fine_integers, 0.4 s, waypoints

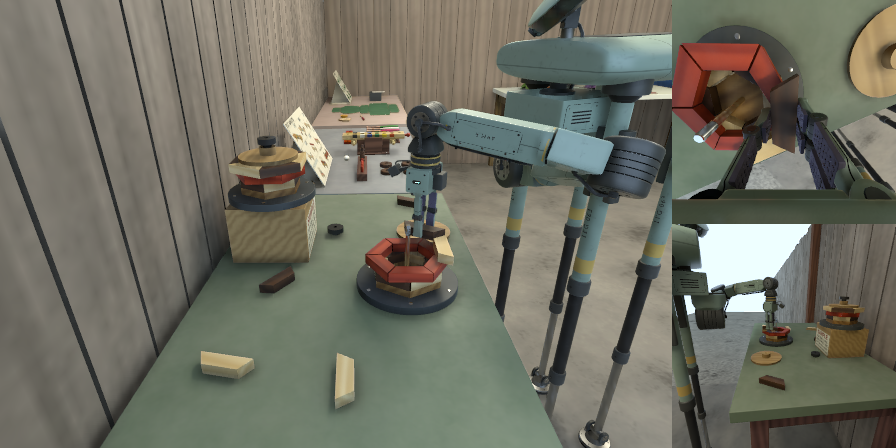R 548 80 118, 0 0 -100, -76 -65 0, 29. Base. Camera 965 868 531, -23 -88 -42, -96 27 -4
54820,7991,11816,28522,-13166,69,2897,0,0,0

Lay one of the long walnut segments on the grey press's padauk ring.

54815,7990,10105,28532,-13166,84,2115,41,-12,-1
